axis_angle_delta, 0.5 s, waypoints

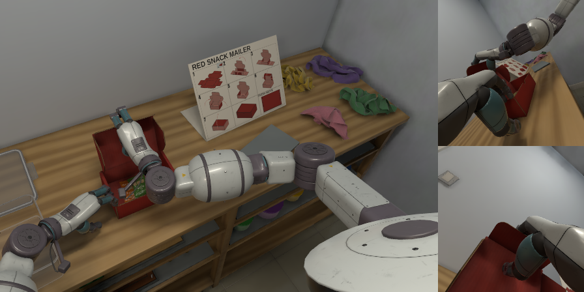R 891 84 205, 87 -2 -50, 50 -1 87, 55, tips 21 26 153, 30 101 155, 7 102 155. L 722 217 71, 23 -48 -85, -37 76 -53, 58, tips 22 -19 153, 30 -97 155, 6 -97 154. Base. Camera 115 306 1034, 52 -41 -75, -53 -84 10

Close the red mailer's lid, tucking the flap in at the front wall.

right position: -0.3 0.2 -0.4; rotation: 0.03 1.00 -0.01 23.0; gripper: 9.2; thumb: -0.1 -2.1 0.0; index: 0.0 1.8 0.0; middle: -0.1 1.5 0.0
left position: 0.0 0.1 -1.2; rotation: 0.91 0.41 -0.02 1.8; gripper: 4.3; thumb: 0.0 0.0 0.0; index: 0.0 1.5 -0.2; middle: 0.0 0.0 0.0
base: 0.0 0.0 0.0
